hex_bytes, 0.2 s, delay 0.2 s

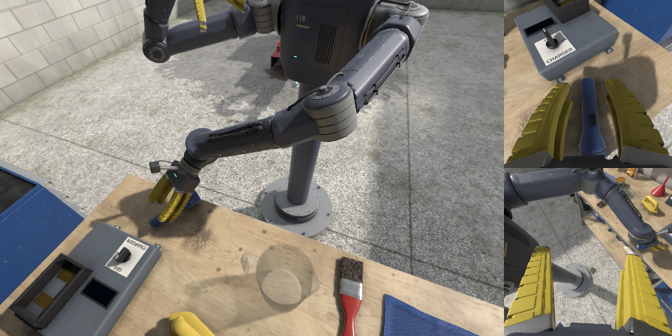R -88 205 764, 49 63 -60, -84 18 -50, 110. L -308 581 351, -62 62 -48, -61 0 79, 59. Camera 636, -4 75 66, 100 5 0

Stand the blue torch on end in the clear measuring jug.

80080080080080080000280480289F800800800792
